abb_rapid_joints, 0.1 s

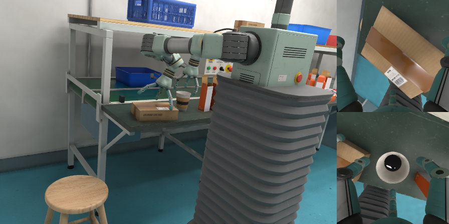R joints 98 13 -114 84 -110 71 -28, 582 -26 919, 20 7 -98, -18 -98 -11, 113, tips 0 -65 147, 56 32 147, -56 32 147. L joints 84 25 -105 90 -144 112 -6, 535 207 865, 6 38 -92, 80 -57 -19, 142, tips 0 104 131, 91 -53 132, -91 -53 132. Torso joints 388. Camera -662 987 1256, 77 -56 -29, -56 -82 12
T_ROB_R: MoveAbsJ [97.6,13.1,-114.1,83.7,-109.8,71.5,-27.6], vmax, fine, tool0;
T_ROB_R: g_MoveTo 113.1;
T_ROB_R: Set_thumb [0.0,-64.6,147.0];
T_ROB_R: Set_index [56.0,32.2,147.2];
T_ROB_R: Set_middle [-56.0,32.2,147.2];
T_ROB_L: MoveAbsJ [84.5,25.3,-105.0,89.8,-144.2,112.3,-6.3], vmax, fine, tool0;
T_ROB_L: g_MoveTo 142.1;
T_ROB_L: Set_thumb [0.0,104.3,131.1];
T_ROB_L: Set_index [90.6,-52.6,132.2];
T_ROB_L: Set_middle [-91.1,-52.9,132.1];
Set_torso [388.1];

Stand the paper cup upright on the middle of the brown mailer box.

T_ROB_R: MoveAbsJ [93.4,11.7,-115.4,80.8,-112.1,68.7,-26.7], vmax, fine, tool0;
T_ROB_R: g_MoveTo 106.1;
T_ROB_R: Set_thumb [0.0,-62.6,147.0];
T_ROB_R: Set_index [50.0,29.2,147.2];
T_ROB_R: Set_middle [-50.0,29.2,147.2];
T_ROB_L: MoveAbsJ [86.1,30.7,-103.0,92.4,-142.1,110.0,-9.4], vmax, fine, tool0;
T_ROB_L: Set_thumb [0.0,92.4,140.1];
T_ROB_L: Set_index [80.3,-46.1,139.6];
T_ROB_L: Set_middle [-81.8,-47.4,138.6];
